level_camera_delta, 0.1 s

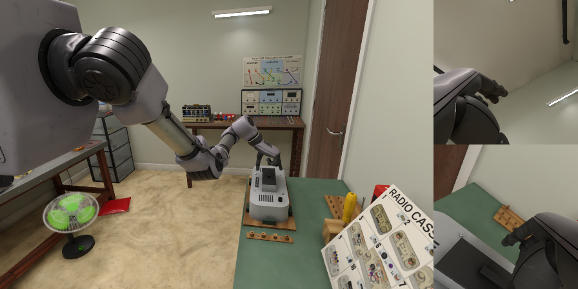R 211 435 839, 2 100 1, 99 -2 -17, 57, tips 15 -3 124, 25 96 127, 5 43 74, -11 40 66, -27 38 59. L -608 209 745, 31 16 94, 1 98 -18, 96, tips 15 12 123, 26 -105 124, 5 -106 125, -16 -106 122, -40 -102 103. Base. Camera 590, -1 35 94, 100 4 0

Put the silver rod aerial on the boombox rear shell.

R525491482497493498487t500511500i500495499m500500500r500500500l500501499 L500500500i500500500m500500500 B500500500
